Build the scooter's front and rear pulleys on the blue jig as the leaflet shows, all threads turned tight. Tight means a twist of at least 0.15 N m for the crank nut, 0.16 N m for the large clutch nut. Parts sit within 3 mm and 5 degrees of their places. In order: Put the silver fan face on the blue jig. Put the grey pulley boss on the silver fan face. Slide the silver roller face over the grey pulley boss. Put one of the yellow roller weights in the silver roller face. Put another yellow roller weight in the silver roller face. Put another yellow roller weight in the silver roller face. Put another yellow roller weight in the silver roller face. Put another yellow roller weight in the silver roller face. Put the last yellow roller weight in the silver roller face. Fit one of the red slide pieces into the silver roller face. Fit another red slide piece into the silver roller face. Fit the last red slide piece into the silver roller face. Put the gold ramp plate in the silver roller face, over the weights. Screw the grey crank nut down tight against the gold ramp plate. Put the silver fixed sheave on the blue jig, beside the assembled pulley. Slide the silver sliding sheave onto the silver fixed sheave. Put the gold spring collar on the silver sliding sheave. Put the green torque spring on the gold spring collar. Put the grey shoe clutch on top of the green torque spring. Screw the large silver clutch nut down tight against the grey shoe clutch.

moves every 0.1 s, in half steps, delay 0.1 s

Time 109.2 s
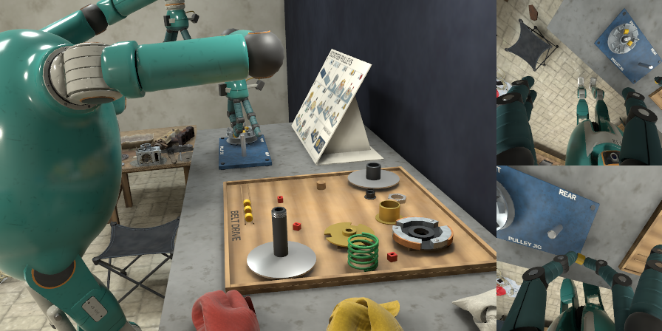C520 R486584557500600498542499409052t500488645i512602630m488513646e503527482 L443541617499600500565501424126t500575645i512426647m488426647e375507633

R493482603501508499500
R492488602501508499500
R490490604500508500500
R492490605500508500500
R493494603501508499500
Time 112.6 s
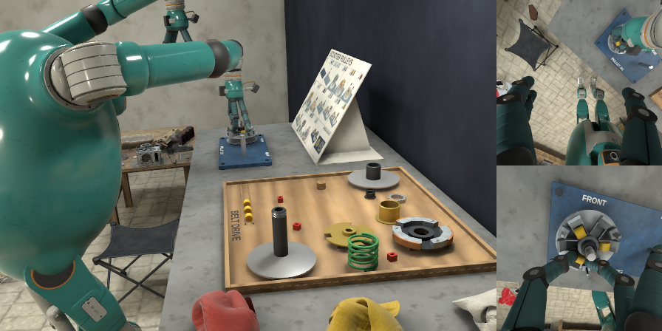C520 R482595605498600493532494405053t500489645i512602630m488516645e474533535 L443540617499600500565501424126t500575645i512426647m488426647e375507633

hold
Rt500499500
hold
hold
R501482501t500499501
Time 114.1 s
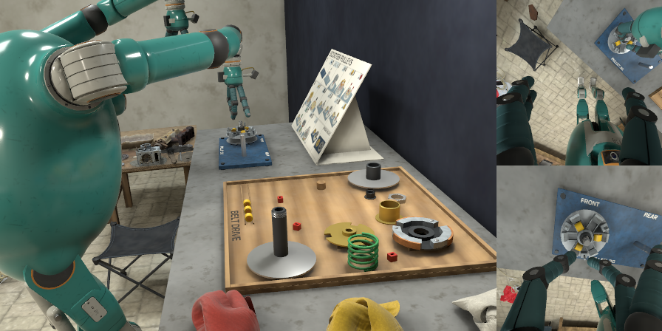C520 R482584606498600493532494405058t500486646i512601631m488523647e474527535 L443540617499600500565501424126t500575645i512426647m488426647e375507633

Ri500487509m500523501
Ri500478513m500524500
Ri500477511m500524497
Ri500477510m500524496
Ri500481507m500523494
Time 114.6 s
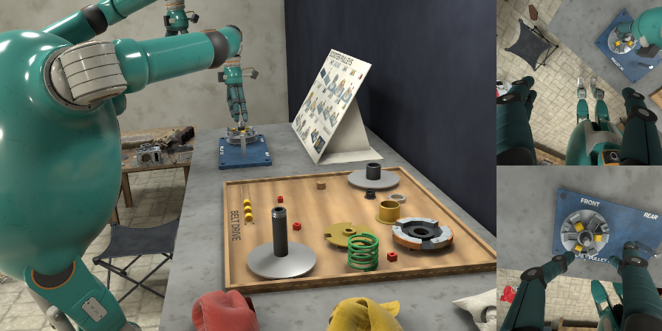C520 R482584606498600493532494405062t500485646i512570650m488558648e474527535 L443540617499600500565501424126t500575645i512426647m488426647e375507633

Rm500523492
Ri500492502m500521491
Ri500494501m500517492
Ri500494501m500512494
R500498497i500494501m500510495
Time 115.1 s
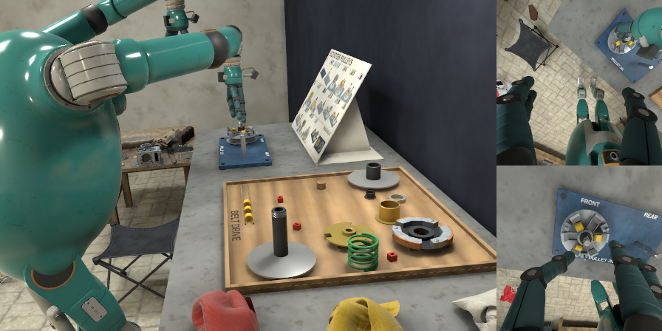C520 R482584606498600493532494405069t500485646i512553655m488589637e474527535 L443540617499600500565501424126t500575645i512426647m488426647e375507633

R501486487500504500500i500493500m500508495
R502474472500508500500m500508494
R504480443500512500500i500495500m500507495
R506494418500516500500i500493499
R506504404500518500500i500492499
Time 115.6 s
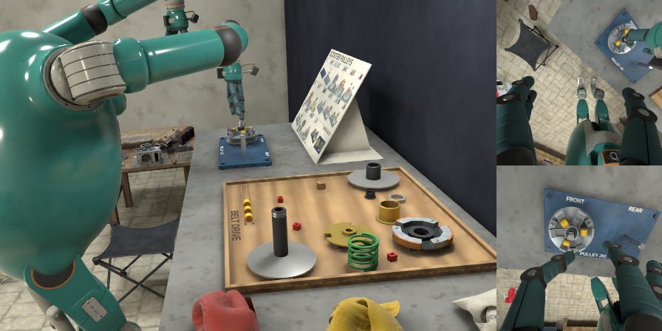C520 R482580596499600494525494403071t500485646i512544656m488603629e482525527 L443540617499600500565501424126t500575645i512426647m488426647e375507633

R504508397501520501500i500493499
R504510394501520501500i500492499
R505510392500520500500i500492498
R506510395499520501500i500492498
R506512395499520501500i500493498
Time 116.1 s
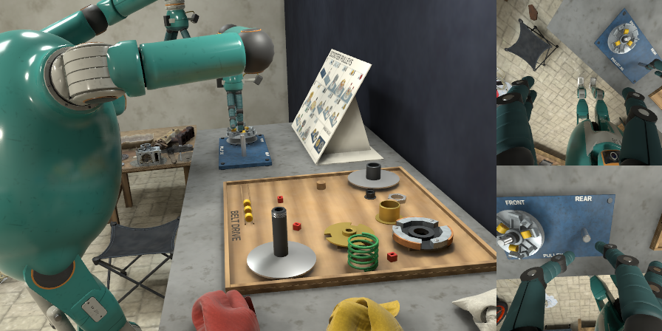C520 R484583568499600496507496400065t500485646i512531654m488604628e499527499 L443540617499600500565501424126t500575645i512426647m488426647e375507633

R507516394500520500500i500493497
R506516395501520501500i500493497
R506516395500520500500i500494497
R506518395500520500500i500494497
R506518395500520500500i500495497
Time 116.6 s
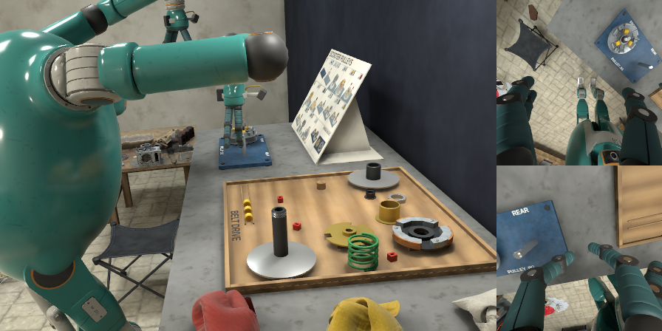C520 R485587538498600498487497401060t500485646i512521650m488604628e504526470 L443540617499600500565501424126t500575645i512426647m488426647e375507633

R507516397500520500500
R507514397500520500500
R506512395500520500500
R506510395501518499500
R506508395501518499500
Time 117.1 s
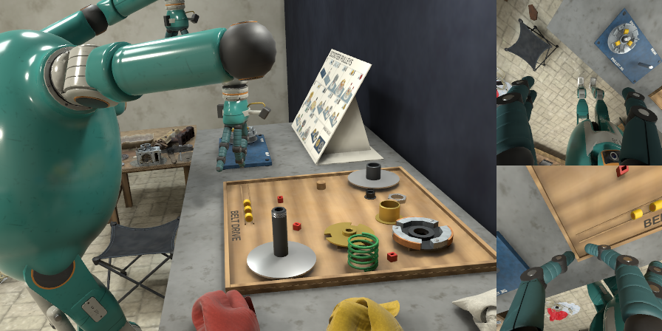C520 R487591509498600499468499405058t500485646i512516647m488604628e497520439 L443540617499600500565501424126t500575645i512426647m488426647e375507633

R507510397499520499500
R506514401499520499500
R504520424500516500500
R503526450500510500500
R504526476500506500500
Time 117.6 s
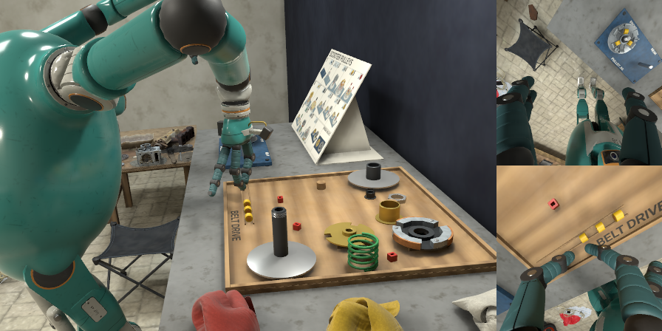C520 R488595485499600500453500412058t500485646i512516647m488604628e479506418 L443540617499600500565501424126t500575645i512426647m488426647e375507633

R503522491
R501514499
hold
hold
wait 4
R500510503499502499500m500501499
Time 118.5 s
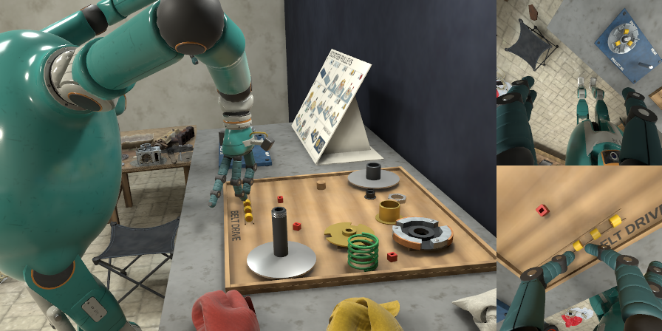C520 R488599483499600500451500413058t500485646i512516647m488604628e478506417 L443540617499600500565501424126t500575645i512426647m488426647e375507633

R502520504499504499500
R501520501500504500500m500501499
R500516500m500501499
R499510499
R500506497
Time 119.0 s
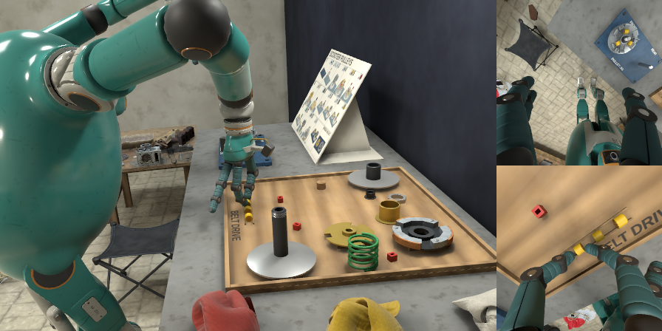C520 R489603483500600500449500414058t500485646i512516647m488604628e480508418 L443540617499600500565501424126t500575645i512426647m488426647e375507633

hold
hold
R500502500t500501500i500498501
Rt500505498i500495498
hold
hold
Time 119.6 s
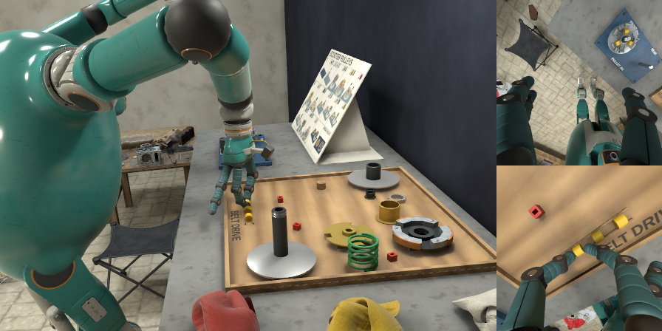C520 R488604483500600500449500414054t500488645i512513646m488604628e480509418 L443540617499600500565501424126t500575645i512426647m488426647e375507633

Rt500503499
hold
Rt500502500
hold
hold
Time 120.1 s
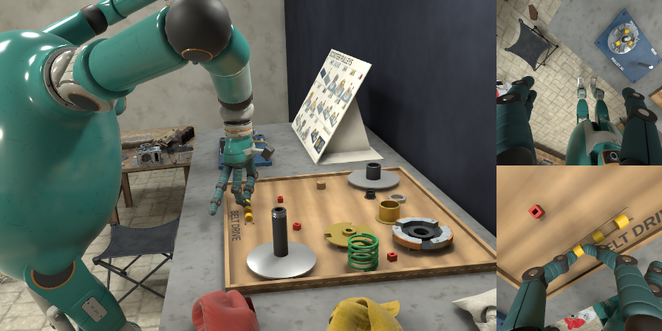C520 R489604483500600500449500414053t500488645i512514646m488604628e480509418 L443540617499600500565501424126t500575645i512426647m488426647e375507633

hold
R500478500
R500456503
R498452523500494500500
R496460551499488501500
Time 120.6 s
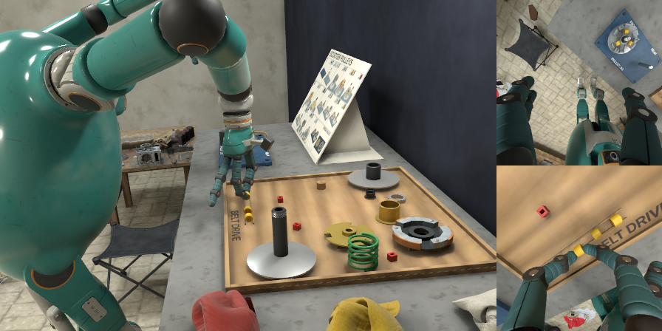C520 R488598484500600500450500414053t500488645i512514646m488604628e479506417 L443540617499600500565501424126t500575645i512426647m488426647e375507633

R495472578499486501500
R494484596500484500500e570548569
R492488602500482500500
R490488604500482500500
R492490602500482500500
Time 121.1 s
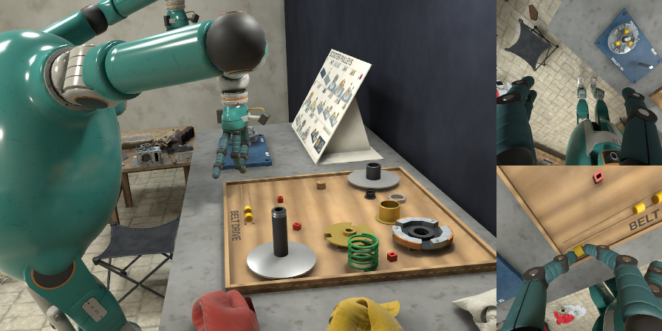C520 R486591510500600499465499406053t500488645i512514646m488604628e496519437 L443540617499600500565501424126t500575645i512426647m488426647e375507633

R492486602500482500500
R492484602500482500500
R492482602500484500500
R490482601501484499500
R491482599500482497500
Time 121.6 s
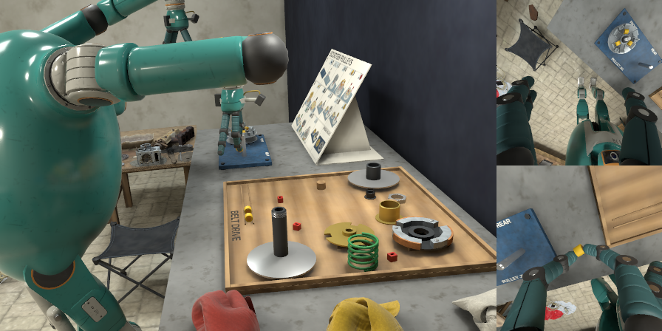C520 R484587536500600498480498402053t500488645i512514646m488604628e503526461 L443540617499600500565501424126t500575645i512426647m488426647e375507633

R493482601499482499500e496500603
R492482602500482500500e490496601
R492484602501482499500e483496600
R490490601501482499500
R492490602501482499500
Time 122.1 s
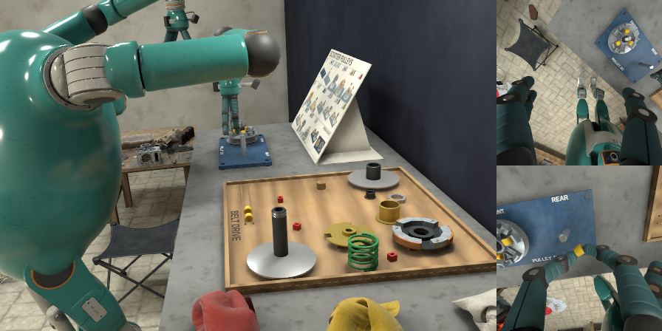C520 R482583564501600497497497400053t500488645i512514646m488604628e502527490 L443541617499600500565501424126t500575645i512426647m488426647e375507633

R492498602500482500500
R493498603501482499500
R494500599501484499500
R494512585501486499500
R496526565501488499500
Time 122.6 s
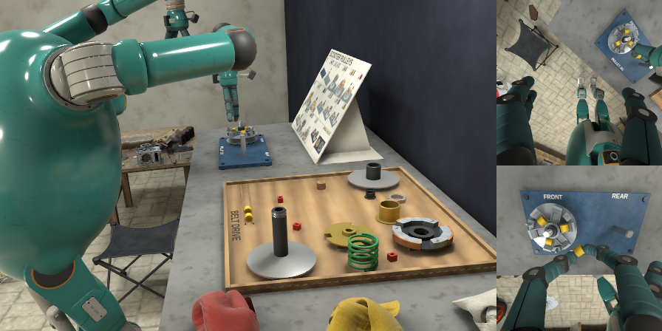C520 R480582592501600497514496401053t500488645i512514646m488604628e490527517 L443540617499600500565501424126t500575645i512426647m488426647e375507633

R498538537501492499500
R502540513501496499500
R503532500
R501522499
R500510500
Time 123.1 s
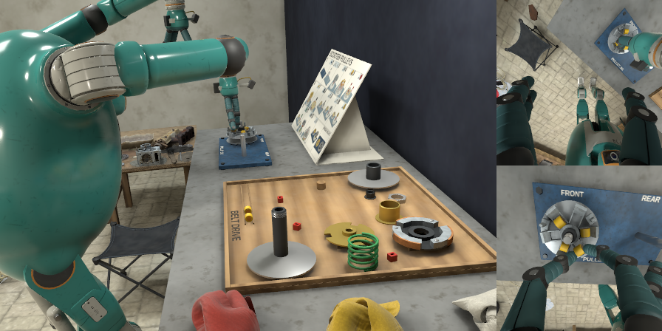C520 R480591598502600497519497402053t500488645i512514646m488604628e484531525 L443540617499600500565501424126t500575645i512426647m488426647e375507633

hold
hold
hold
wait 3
R500506500503502503500
R501512501506504505500
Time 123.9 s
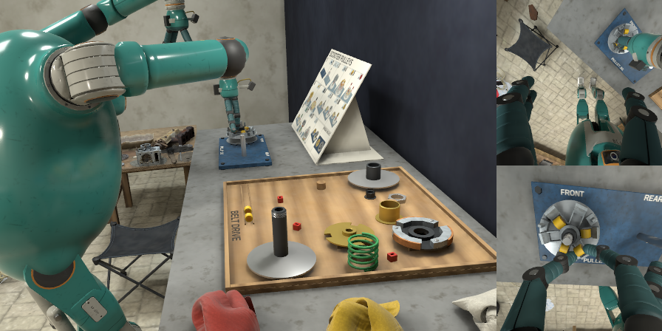C520 R480592599502600498519497402053t500488645i512514646m488604628e484532525 L443540617499600500565501424126t500575645i512426647m488426647e375507633

R503512500
R501510499
R500506500
hold
hold
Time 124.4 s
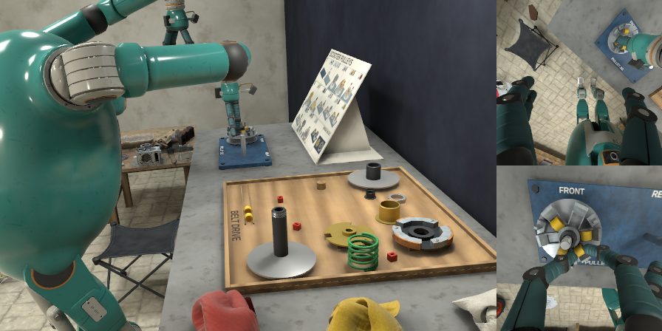C520 R480595598500600500517500402053t500489645i512514646m488604628e485534524 L443540617499600500565501424126t500575645i512426647m488426647e375507633

hold
hold
Rt500499500i500502499
hold
hold
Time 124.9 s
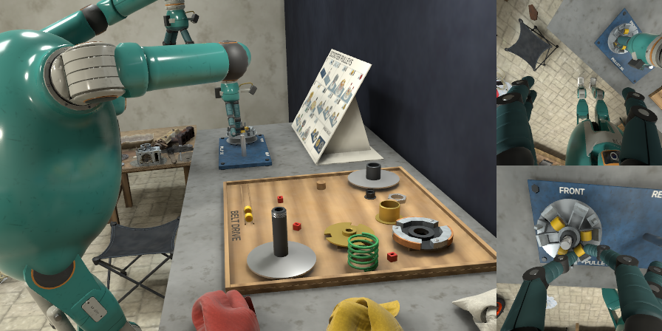C520 R480595599500600500517500402053t500489645i512515646m488604628e485534524 L443540617499600500565501424126t500575645i512426647m488426647e375507633

Ri500503500
Rt500501500i500504500
Ri500503501
hold
Rt500500501
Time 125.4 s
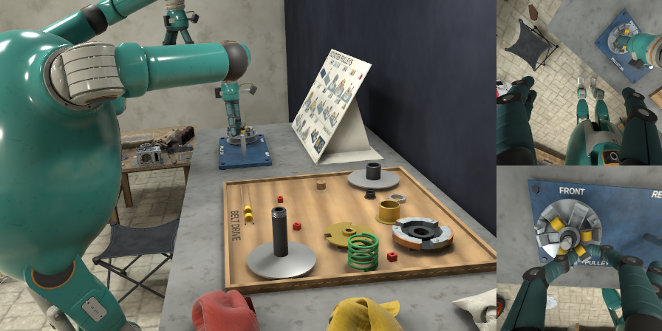C520 R480595599500600500517500402055t500489644i512519646m488604628e485534524 L443540617499600500565501424126t500575645i512426647m488426647e375507633

Rt500499501
Rt500498501
hold
Rt500497500
R500498500t500496500m500499500
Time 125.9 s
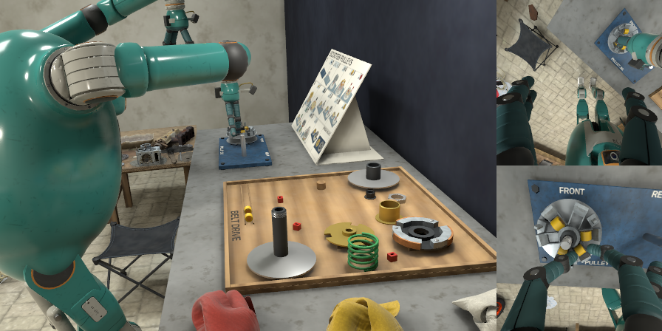C520 R480595598500600500517500402056t500489645i512519646m488604628e485534524 L443540617499600500565501424126t500575645i512426647m488426647e375507633

R499478501
R499454501
R500446489500504500500t500500501m500503497
R502452469500508500500t500502500
R505470439500512500500t500502500
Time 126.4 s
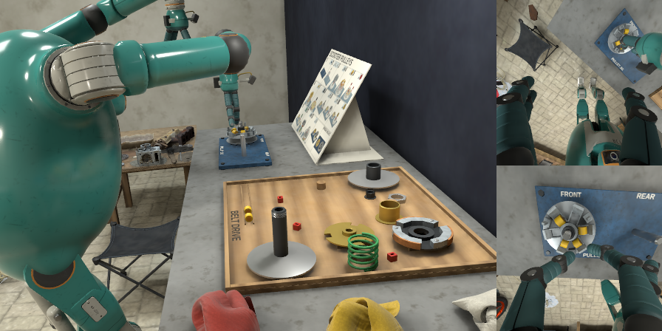C520 R480585597500600500515500401057t500485646i512519646m488600632e486529523 L443540617499600500565501424126t500575645i512426647m488426647e375507633

R507490411500514500500
R507500397499514501500t500501500
R507502394499516501500
R507508394499516501500
R508512395499516501500
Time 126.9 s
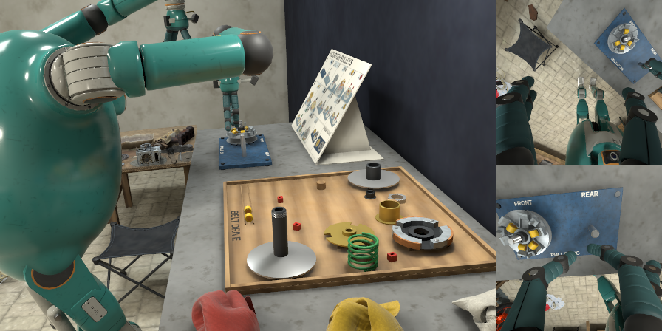C520 R482583571501600500501500400056t500487645i512519646m488601631e499528501 L443540617499600500565501424126t500575645i512426647m488426647e375507633

R510514394499516501500
R508514392499516501500
R507514394499516501500
R508514395499516501500
R510514394499516501500
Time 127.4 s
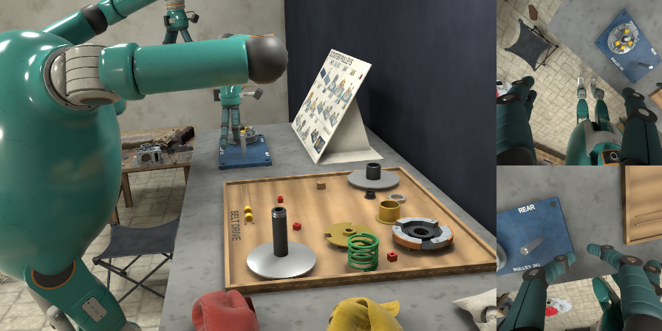C520 R484587541500600500486500401056t500487646i512519646m488601631e504528472 L443540617499600500565501424126t500575645i512426647m488426647e375507633

R510514394499516501500
R508514395499516501500
R508514395500516500500
R508512395500516500500
R508508392497516500500
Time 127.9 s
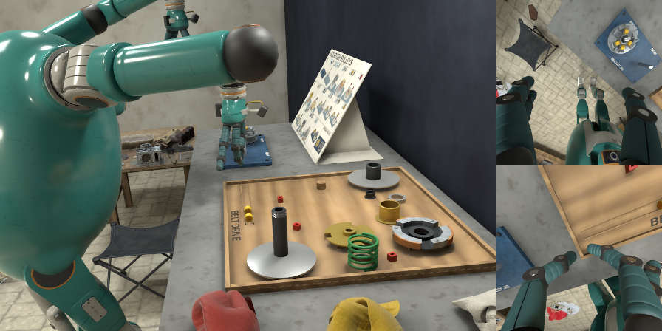C520 R486591512500600501470501405056t500487646i512519646m488601630e498522441 L443540617499600500565501424126t500575645i512426647m488426647e375507633

R508506392497516500500
R510506394500516500500
R508508395500516500500
R507512402500514500500
R506520426499512499500
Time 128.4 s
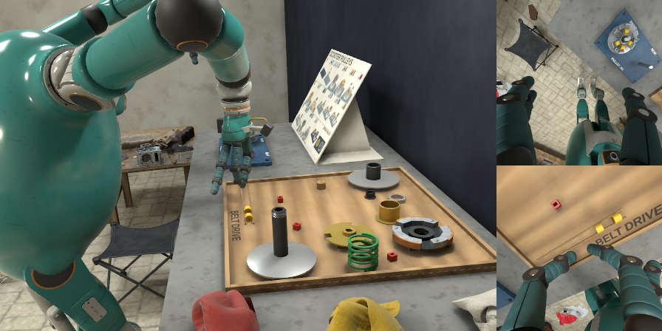C520 R488593483500600500456500410056t500487646i512519646m488601630e478505417 L443540617499600500565501424126t500575645i512426647m488426647e375507633

R504526455497508500500
R502524480499504501500
R503520494500502500500
hold
hold
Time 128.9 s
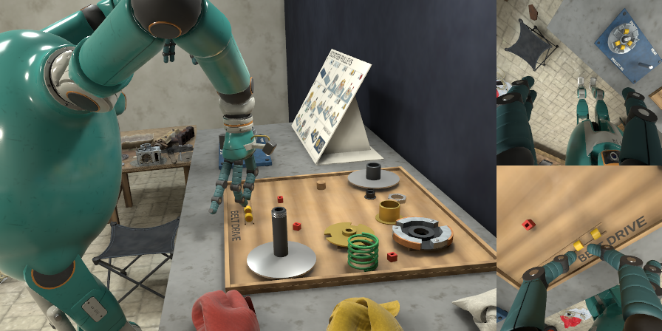C520 R489599474499600500451500413056t500487646i512519646m488601630e471500414 L443540617499600500565501424126t500575645i512426647m488426647e375507633

R500500500
hold
Rt500497500i500497500
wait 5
Ri500500501
hold
hold
hold
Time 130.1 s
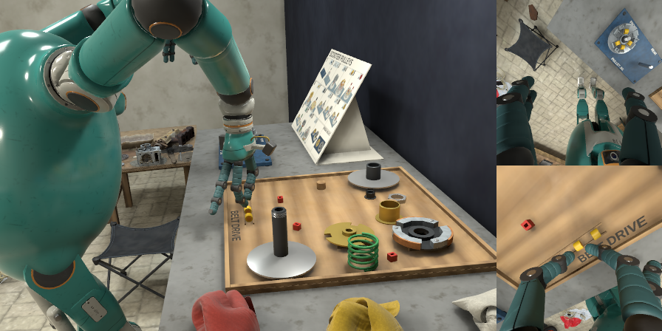C520 R489599474499600500451500413057t500484646i512517647m488601630e471500414 L443540617499600500565501424126t500575645i512426647m488426647e375507633

R500512500500502500500m500502499
R500522503
R500522503
R500516500
R500510497m500501499
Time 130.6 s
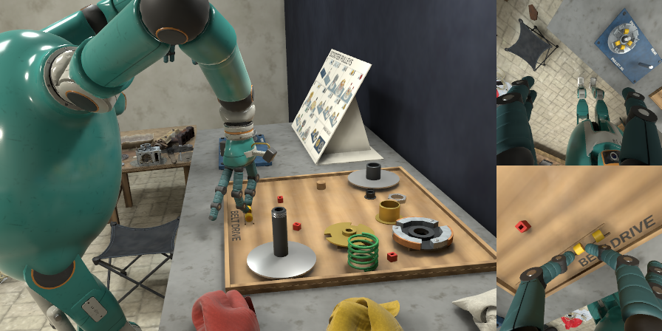C520 R489603474499600500450500413058t500485646i512517647m488602629e473502415 L443540617499600500565501424126t500575645i512426647m488426647e375507633

R500506497m500501499
hold
Ri500499500
hold
Ri500499499
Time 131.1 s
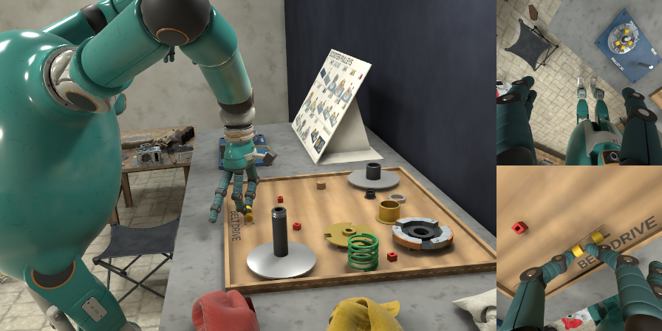C520 R489604474500600500450500413058t500484646i512516647m488603628e474502415 L443540617499600500565501424126t500575645i512426647m488426647e375507633

Rt500504500i500498501
Rt500505499i500495499
Ri500496499
hold
Rt500502499
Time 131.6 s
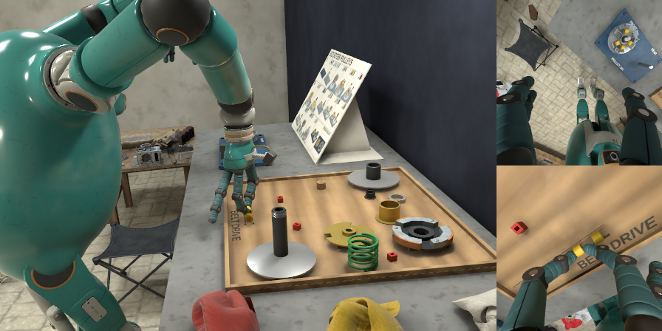C520 R489604474500600500450500413053t500488645i512514646m488603628e474502415 L443540617499600500565501424126t500575645i512426647m488426647e375507633

Rt500503499
Ri500499499
hold
hold
hold
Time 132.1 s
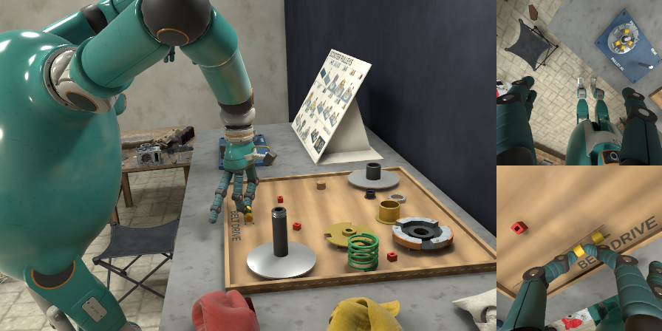C520 R489604474499600500450500413053t500489645i512514646m488603628e474502415 L443540617499600500565501424126t500575645i512426647m488426647e375507633

R500478500
R499456504500502500500
R499452527500510500500
R499460554500520500500
R499474579499526501500
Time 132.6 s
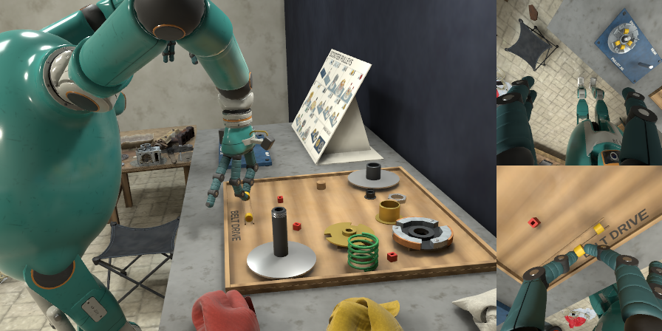C520 R489596478500600500446500416053t500489645i512515646m488603628e472500414 L443540617499600500565501424126t500575645i512426647m488426647e375507633

R498484598499530501500
R497490605499530501500e583566573
R496490606499530501500
R497490608500530500500
R496490606500532500500
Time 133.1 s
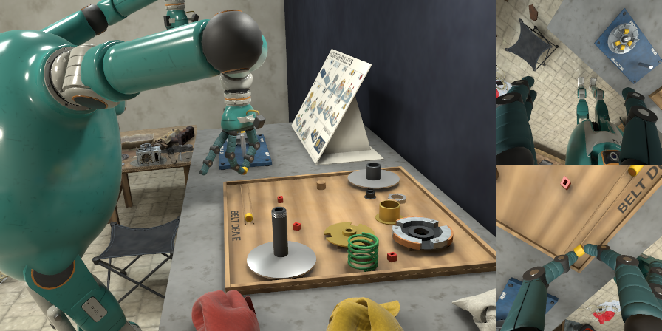C520 R488591505499600498425498434053t500489645i512515646m488603628e491516430 L443540617499600500565501424126t500575645i512426647m488426647e375507633

R496488603499530499500
R497486605499530499500
R497484605500530500500
R496482603500530500500
R496484603500530500500e506506605
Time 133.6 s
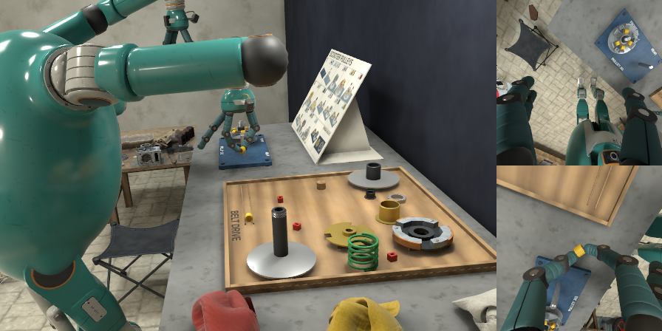C520 R487587534498600497409498459053t500489645i512515646m488603628e503527459 L443540617499600500565501424126t500575645i512426647m488426647e375507633

R496484603500530500500e499500603
R497482602500530500500
R497486602499530501500
R497484605500530500500
R497486605500530500500
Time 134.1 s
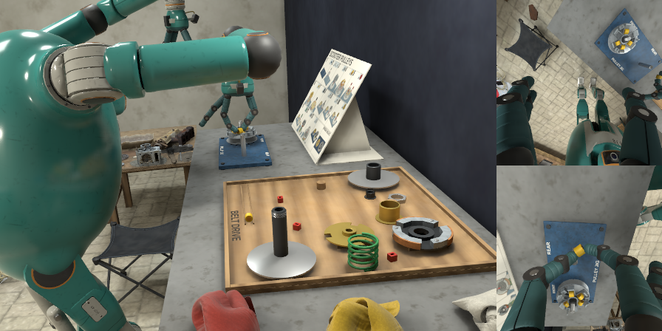C520 R487583563497600496401496487053t500489645i512515646m488603628e502528488 L443540617499600500565501424126t500575645i512426647m488426647e375507633

R497488602500530500500
R499490603501530499500
R499490606501530499500
R500490602501530501500
R500494588501526501500
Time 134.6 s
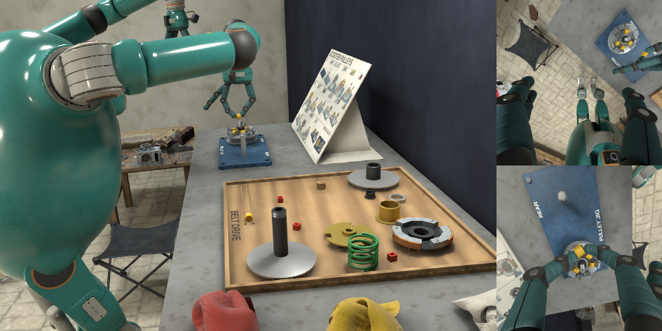C520 R486580592495600497401496516053t500489645i512515646m488603628e491526516 L443540617499600500565501424126t500575645i512426647m488426647e375507633

R499498574501520499500
R500504564501518499500
R501522548501516499500
R501542531501512499500
R502550516501508499500
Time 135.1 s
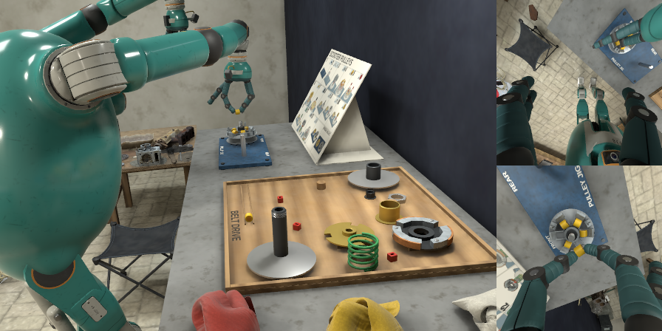C520 R485582610494600498406496534053t500489645i512515646m488603628e470526538 L443540617499600500565501424126t500575645i512426647m488426647e375507633

R504546504
R503534500
R500522500
R500510500
R500504500
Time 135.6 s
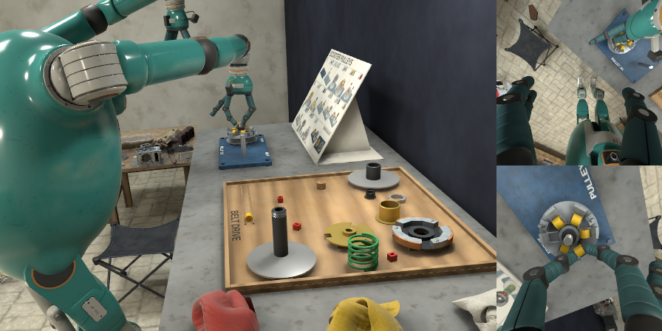C520 R485592611495600498407496536053t500489645i512515646m488603628e466531540 L443540617499600500565501424126t500575645i512426647m488426647e375507633

hold
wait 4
R503504500499500501500
R504510498499502504500
R501512499
R501512499499500501500
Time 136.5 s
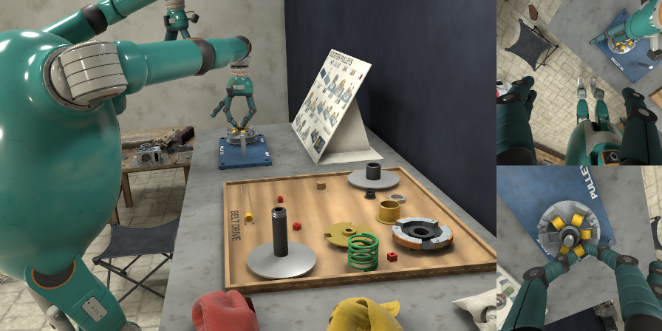C520 R486593611493600498407495536053t500489645i512515646m488603628e463532542 L443540617499600500565501424126t500575645i512426647m488426647e375507633

R501508499
R500504500
hold
hold
hold
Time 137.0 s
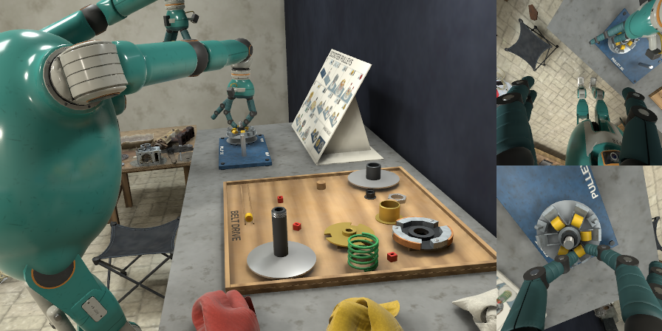C520 R486595611493600497407494536052t500490644i512515646m488603628e460532544 L443540617499600500565501424126t500575645i512426647m488426647e375507633

hold
Rt500500501i500502500
hold
Rt500501501
Ri500502499
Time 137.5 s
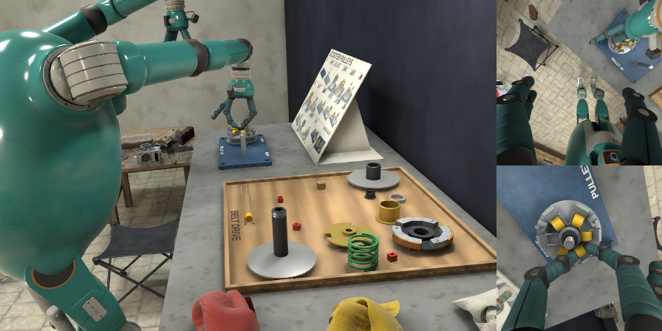C520 R486595611493600497407494536052t500491644i512517646m488603628e460532544 L443540617499600500565501424126t500575645i512426647m488426647e375507633

hold
Rt500499500i500502499
Rt500498500i500502500
Rt500497500
Rt500497500i500501501
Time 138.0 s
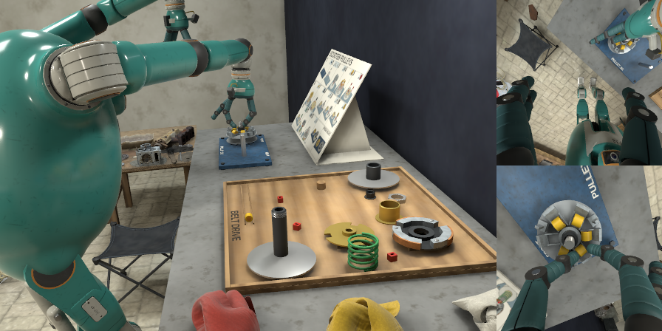C520 R486595611493600497407494536053t500491645i512520645m488603628e460532544 L443540617499600500565501424126t500575645i512426647m488426647e375507633

hold
hold
Rt500498501
R501496501t500498502
R501474501t500498503
